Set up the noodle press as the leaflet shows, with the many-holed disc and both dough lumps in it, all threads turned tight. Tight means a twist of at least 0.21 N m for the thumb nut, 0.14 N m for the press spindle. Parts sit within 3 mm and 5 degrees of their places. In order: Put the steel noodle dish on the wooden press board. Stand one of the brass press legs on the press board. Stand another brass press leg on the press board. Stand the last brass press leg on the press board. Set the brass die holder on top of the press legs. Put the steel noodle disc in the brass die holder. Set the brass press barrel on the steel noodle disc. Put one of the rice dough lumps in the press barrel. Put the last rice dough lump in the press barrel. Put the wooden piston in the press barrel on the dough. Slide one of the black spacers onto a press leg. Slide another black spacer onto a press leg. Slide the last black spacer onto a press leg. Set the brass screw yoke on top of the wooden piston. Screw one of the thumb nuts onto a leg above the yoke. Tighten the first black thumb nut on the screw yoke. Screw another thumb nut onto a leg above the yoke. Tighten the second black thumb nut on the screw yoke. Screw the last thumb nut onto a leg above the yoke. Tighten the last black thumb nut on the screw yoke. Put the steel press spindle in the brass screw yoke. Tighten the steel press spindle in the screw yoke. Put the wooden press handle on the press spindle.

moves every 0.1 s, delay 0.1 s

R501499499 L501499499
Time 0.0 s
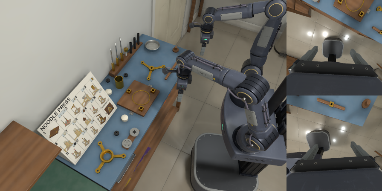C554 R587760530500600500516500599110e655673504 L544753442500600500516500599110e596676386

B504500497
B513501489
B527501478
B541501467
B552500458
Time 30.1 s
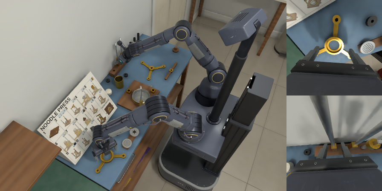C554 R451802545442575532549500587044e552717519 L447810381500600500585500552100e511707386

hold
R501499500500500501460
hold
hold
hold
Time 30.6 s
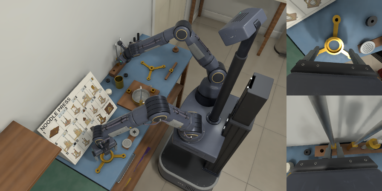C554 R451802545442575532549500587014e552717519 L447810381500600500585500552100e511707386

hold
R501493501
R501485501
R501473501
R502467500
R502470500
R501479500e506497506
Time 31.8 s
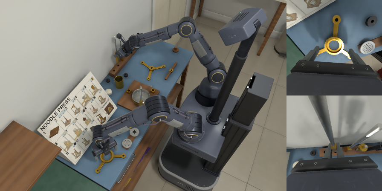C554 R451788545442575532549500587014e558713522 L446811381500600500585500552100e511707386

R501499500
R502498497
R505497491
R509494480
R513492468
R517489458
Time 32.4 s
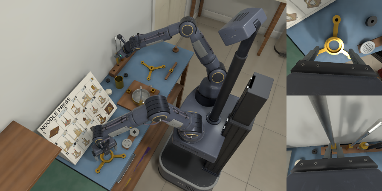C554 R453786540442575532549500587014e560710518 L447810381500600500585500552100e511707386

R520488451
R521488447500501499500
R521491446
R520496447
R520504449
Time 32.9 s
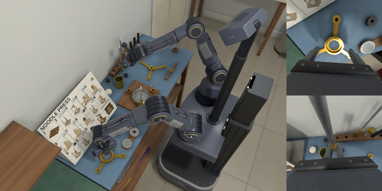C554 R461782516443575533549500587014e565703506 L447810381500600500585500552100e511707386

R520511452
R518516456
R514516466
R510512476e496502489
R506506487e497502496
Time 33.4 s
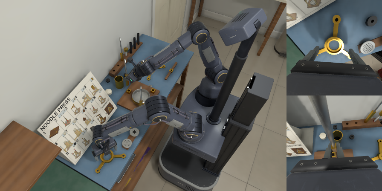C554 R470787493443575533550500587014e567701493 L446811381500600500585500552100e511707386

Re499501499
hold
hold
hold
hold
R502501500
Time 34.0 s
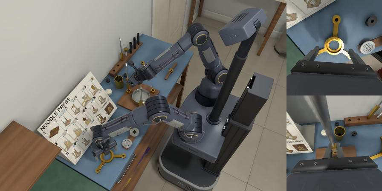C554 R471789489443575533549500587014e566701492 L447810381500600500585500552100e511707386

R502504500
R501508500
R501510501
R501510501
R502509500
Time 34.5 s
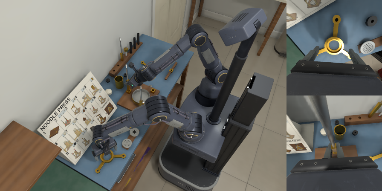C554 R471793489443575533549500587014e565702491 L446811381500600500585500552100e511707386

R502506500
R502503500
R501501501
hold
hold
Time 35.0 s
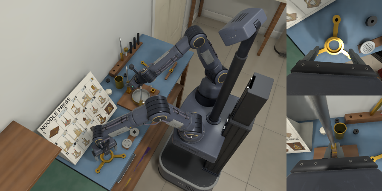C554 R471796489443575533549500587014e563703489 L447810381500600500585500552100e511707386

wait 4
R502498501
hold
hold
hold
R502501500
R502503500
R501505500
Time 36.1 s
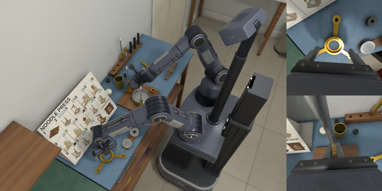C554 R471796489443575533549500587014e563703489 L447810381500600500585500552100e511707386

R501506501
R501506501
R502504500
hold
hold
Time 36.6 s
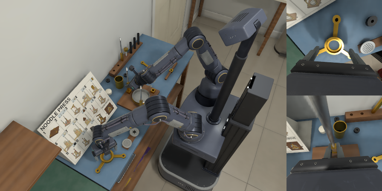C554 R471799489443575533549500587014e562704488 L446811381500600500585500552100e511707386

hold
R501500501499500500526
hold
hold
hold
hold
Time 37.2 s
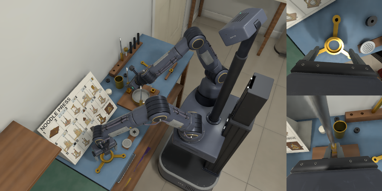C554 R471799489442575532549501587014e562704488 L447810381500600500585500552100e511707386

hold
hold
hold
hold
hold
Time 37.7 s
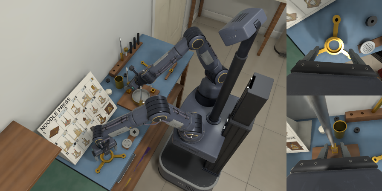C554 R471799490443575532549501587040e562704488 L447811381500600500585500552100e511707386

hold
hold
R504496498
R508491497
R516485495
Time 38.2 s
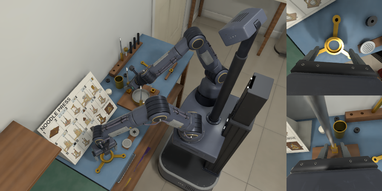C554 R471799489443575532549501587040e562704488 L446811381500600500585500552100e511707386

R524481494500500500490
R534482497
R543486504
R547493515
R546497524
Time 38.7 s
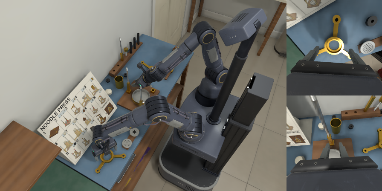C554 R485791488442575532549501587030e575697491 L447811381500600500585500552100e511707386

R537500536
R524500544
R506500551
R492500553
R479499553
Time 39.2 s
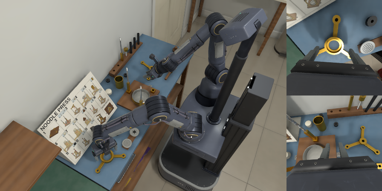C554 R500791506442575532549501587030e589693502 L447810381500600500585500552100e511708386

R472499550
R467499549
R465499545
R463499544
R462499542500499500500
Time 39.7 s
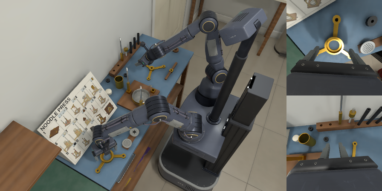C554 R485791532443575532549501587030e580697511 L446810381500600500585500552100e511708386

R463499540
R467499535
R477499525
R485499516
R494498507
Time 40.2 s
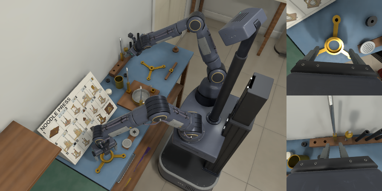C554 R468791551443576532549500587030e569707524 L446811381500600500585500552100e511707386

hold
R501499500
hold
R500501500
R497506502
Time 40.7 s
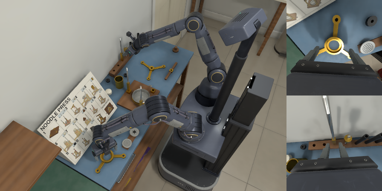C554 R466791553443576532549501587030e567708525 L447810381500600500585500552100e511707386

R492512505501500501500
R486520509
R482523510
R486520509
R492511505
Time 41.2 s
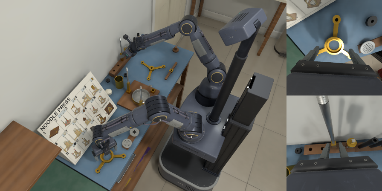C554 R459800556442575532549500587030e560713526 L446811381500600500585500552100e511707386

R497504502
hold
hold
R502499500500500500470
hold
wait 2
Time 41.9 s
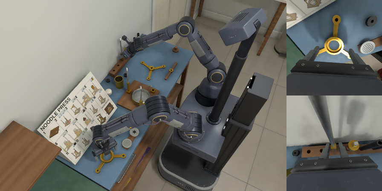C554 R458802557442575532549500587030e557716526 L447810381500600500585500552100e511707386

hold
hold
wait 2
R501498500
R501493500
R501485500
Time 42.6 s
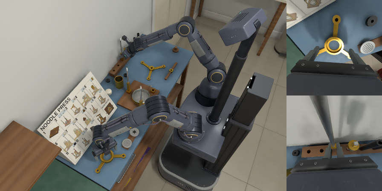C554 R458802557442575532549500587014e557716526 L447810381500600500585500552100e511707386

R501474500
R501466500
R501469500
R501477501
R501490500
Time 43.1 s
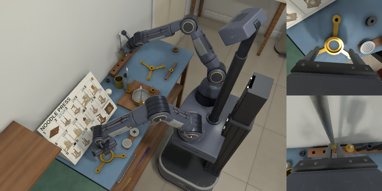C554 R458790557442575532549500587014e562713527 L447810381500600500585500552100e511707386

R501495500
hold
hold
R505499495
R510499488
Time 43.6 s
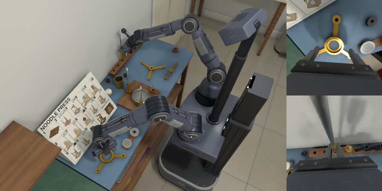C554 R458788557442575532549500587014e563712528 L447810381500600500585500552100e511707386

R519498477e511487490
R527499469
R533499460
R535500457
R537500455
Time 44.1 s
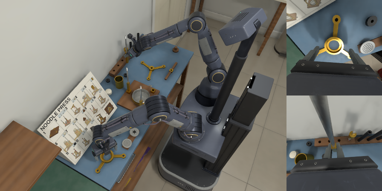C554 R469788542442575532549500587014e570704520 L447810381500600500585500552100e511707386

R537500455
R537500455
R538501454
R537500455
R537500455
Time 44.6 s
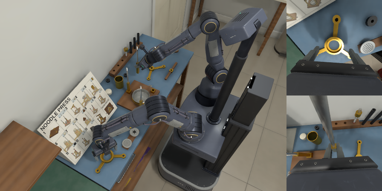C554 R488788519442575532549500587014e582696507 L447810381500600500585500552100e511707386

R537500455
R537501455
R534501459
R530501463
R522501473
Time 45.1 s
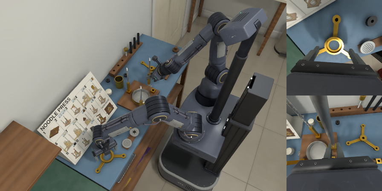C554 R507789494442575532549500587014e593692500 L447810381500600500585500552100e511707386

R514501484
R507501492
hold
R501499500
hold
hold
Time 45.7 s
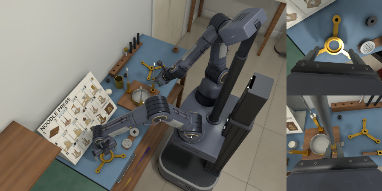C554 R510789490442575532549500587014e594692498 L446811381500600500585500552100e511707386

R502501500
R502504500
R502508501
R501510501500501499500
R501510501
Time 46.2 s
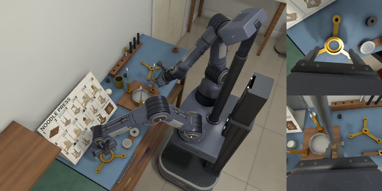C554 R510792490442575532549500587014e593692498 L447810381500600500585500552100e511707386

R501508500500500500500
R502506500
R502504500
hold
hold
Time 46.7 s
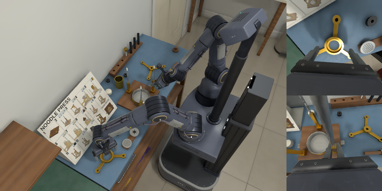C554 R510796490443575533549500587014e589692495 L447810381500600500585500552100e511707386

hold
R502501500 L501504501
R502503500 L500510501
R502505500 L499517501
R502507500 L499519500
R502506500 L501516500
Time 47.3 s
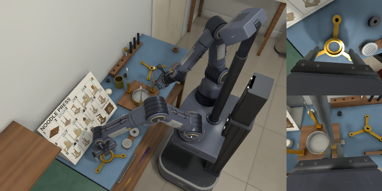C554 R510797490442575533549500587014e588693494 L446815381500600500585500552100e509709387

R502504501 L501509500
R502502501
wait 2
L501499501500500500460
L501499501500500500460
L501499500500500500460
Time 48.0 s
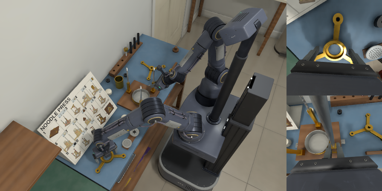C554 R510799490442575532549500587014e587693492 L446819381500600500585500552100e506711387

L501499500
L501499500500500500460
L501499500500500500460
L501499500500500500490
L501499500500500500490
L501499500500500500490
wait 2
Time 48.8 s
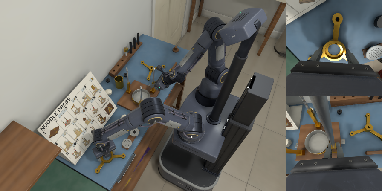C554 R510799490442575532549500587014e587693492 L446819381500600500585500552074e506711387

hold
hold
R501500500500500500526
hold
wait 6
R501497501 L501496501
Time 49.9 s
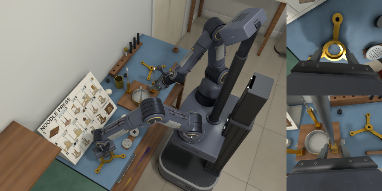C554 R510799490443575532549500587040e586693492 L446819381500600500585500552074e506711387

R501491501e499492503 L501490501e500491502
R502482500e498483503 L501481501e500482502
R502474500e500476502 L501473501e501475501
R502471500e503476502 L501469500e503474500
R501474501e502477502 L501470500e503476500
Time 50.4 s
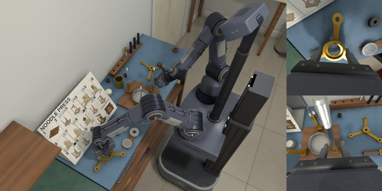C554 R510791490443575532549500587040e587687494 L446812381501600500585499552074e506705387

R501477500e499479500 L501474500e501478500
R501481500e496479498 L501479500e499479500
R501487500e494482495 L501485500e497483500
hold
hold
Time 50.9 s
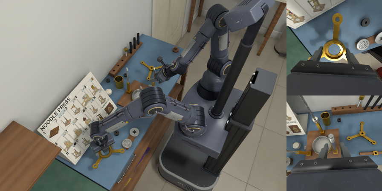C554 R510782490442575532549500587040e587676494 L446802381501600500585499552074e506694387

hold
hold
hold
R504495499 L504494505
R508491497 L507488512500498501500
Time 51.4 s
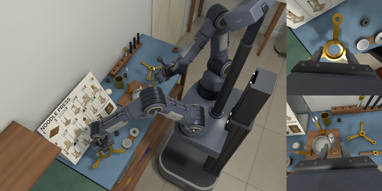C554 R510782490443575532549500587040e586676493 L446802381501600500585499552074e506694387

R517485496500500499500 L512479522500497501500
R525483496499500499500 L516472530500495500500
R534488502498500497500 L519467537500495500500
R541496510497500495500 L521463542500494500500
R544506522496500493500 L521463543500494500500
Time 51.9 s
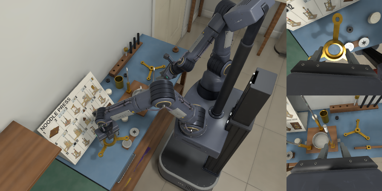C554 R522776489445577531549500587040e597674500 L453790395500600500581500558074e515687390

R543513533495500491504 L521463543500494500500
R538516541495501490500 L521463543500494500500
R533516547495501490500 L522462543500493500500
R526516550495500491500 L522463542500493499500
R519515553495500491500 L521463542501494500500
